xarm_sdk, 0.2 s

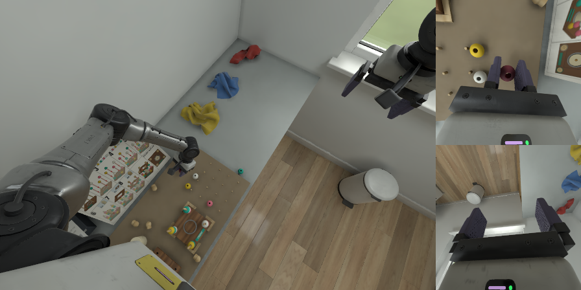R 611 -110 1448, 0 0 -100, 0 100 0, 94. L 291 312 904, -52 9 -85, 17 98 0, 28. Base. Camera 207 32 1790, 31 21 -92, 56 -83 0
right.set_servo_cartesian([611.4, -109.5, 1448.2, 180.0, 0.0, -180.0])
right.set_gripper_position(850)
left.set_servo_cartesian([290.6, 312.2, 904.4, 179.9, -31.7, 170.0])
left.set_gripper_position(251)
base.move(0.0, 0.0, 0.0)

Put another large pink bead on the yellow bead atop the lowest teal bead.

right.set_servo_cartesian([611.3, -109.5, 1448.1, 180.0, 0.0, -180.0])
left.set_servo_cartesian([261.3, 282.5, 939.4, 179.9, -32.0, 170.1])
left.set_gripper_position(180)
base.move(-0.2, 0.0, 0.0)
